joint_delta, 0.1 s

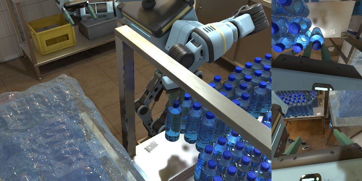R joints 109 32 -35 104 -66 89 -21, 438 -71 366, -5 81 -59, 99 13 9, 110. L joints 46 132 -20 120 -53 75 85, 326 476 211, 1 0 -100, 97 -26 1, 30. Torso joints 397. Camera 887 1053 949, -41 -64 -65, -83 55 -1

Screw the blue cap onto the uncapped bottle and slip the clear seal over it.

R500499499499500500500500 L497497496503495494502470
